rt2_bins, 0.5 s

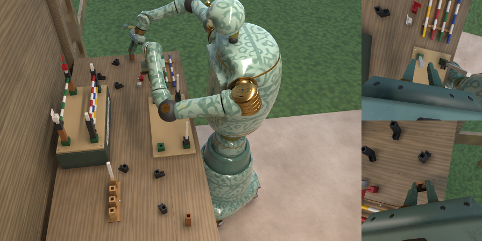R 503 -550 76, 47 19 -86, 37 -93 0, 22. L 390 -158 180, 0 -28 -96, -100 0 0, 30. Base. Camera 422 1055 1188, -9 -67 -74, -99 14 0

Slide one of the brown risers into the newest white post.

0 108 193 175 127 127 179 225 157 196 158 133 128 173 185 128 128 128
